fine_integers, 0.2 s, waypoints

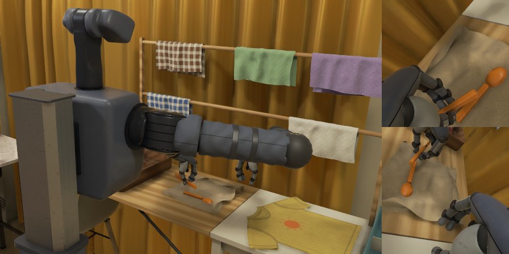R 528 -309 112, 0 0 -100, 45 89 0, 32, tips 15 23 124, 24 70 125, 6 70 125, -10 40 66, -21 39 59. L 502 -75 60, -1 0 -100, -92 40 0, 5, tips 15 -37 124, 23 -57 125, 6 -57 125, -10 -42 56, -22 -42 51. Base. Camera -715 -689 680, 86 43 -28, 46 -89 4
52752,-30896,11224,-7204,-30569,26,3195,1474,2318,12410,2374,7016,12550,637,7010,12499,-959,4033,6598,-2144,3893,5943,50227,-7510,6021,17160,-26227,-13,497,1473,-3692,12420,2338,-5688,12538,606,-5690,12509,-1041,-4233,5604,-2195,-4203,5063,0,0,0

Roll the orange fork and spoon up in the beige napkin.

52830,-30824,11255,-7203,-30565,16,3224,1493,2287,12389,2370,7080,12501,635,7016,12496,-965,4067,6588,-2089,3873,5912,51138,-9291,5521,18799,-25136,19,0,1685,-5347,11788,2191,-4948,12292,618,-5071,12182,-1016,-4219,5625,-2156,-4202,5055,-2,1,-6
